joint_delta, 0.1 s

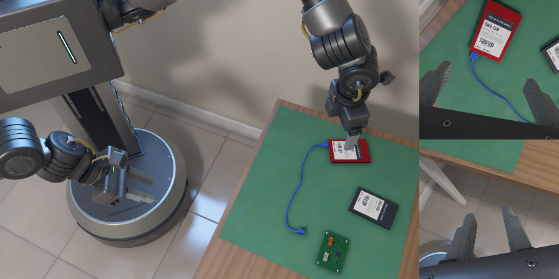R joints 96 3 -89 104 -54 -14 -70, 479 155 949, 21 61 -76, 97 -24 8, 34. L joints -38 135 -2 86 -43 32 17, 481 628 929, 2 8 -100, 98 -19 1, 94. Torso joints 643. Camera 849 222 1674, -52 12 -85, 33 94 -7

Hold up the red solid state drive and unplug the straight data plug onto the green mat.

R444503520500540436596500 L451491490468550490407500
